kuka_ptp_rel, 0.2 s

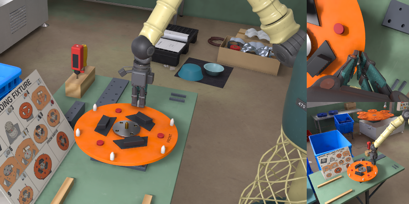R joints 147 25 1 112 -36 -38 56, 674 -373 109, 1 0 -100, -64 -76 -1, 7. Torso joints 579. Base. Camera 1308 813 911, -44 -74 -51, -88 46 9

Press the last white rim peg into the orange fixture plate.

PTP_REL {A1 -0.11, A2 0.00, A3 -0.03, A4 0.01, A5 -0.03, A6 0.13, A7 -0.01}
GRIP(0.0)
